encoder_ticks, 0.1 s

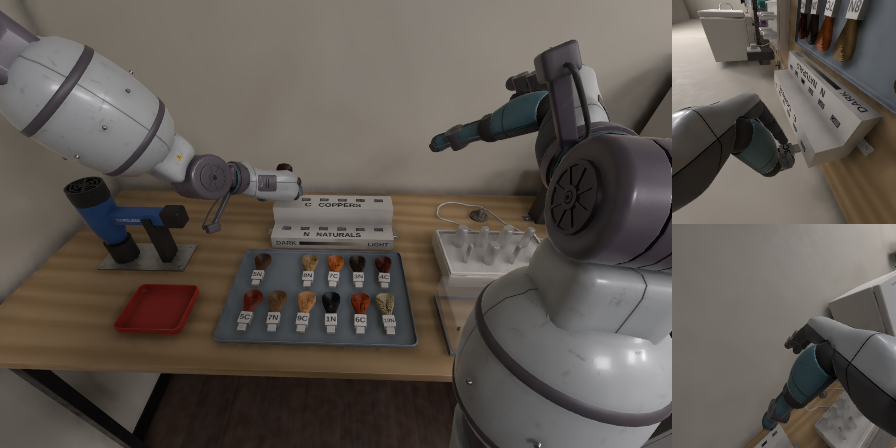R joints 61 -12 -17 139 -7 -89 60, 672 25 402, 62 68 -39, 79 -52 33, 119, tips 21 -14 152, 30 130 154, 6 130 155. L joints -8 131 -1 116 -44 -29 91, 765 424 128, 77 36 -53, -42 91 0, 8, tips 23 -39 153, 24 -79 155, 9 -56 80. Torso joints 400. Camera 226 36 541, 71 32 -63, 42 -91 0
2746,1913,1858,3626,1968,1041,2729,119,21,-14,152,30,130,154,6,130,155,1959,3540,2036,3371,1552,1714,3089,8,23,-39,153,24,-79,155,9,-56,80,400

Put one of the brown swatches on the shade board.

2746,1913,1858,3626,1968,1041,2729,119,21,-14,152,30,130,154,6,130,155,1958,3539,2035,3373,1552,1712,3088,0,24,-46,151,25,-72,154,9,-56,81,400
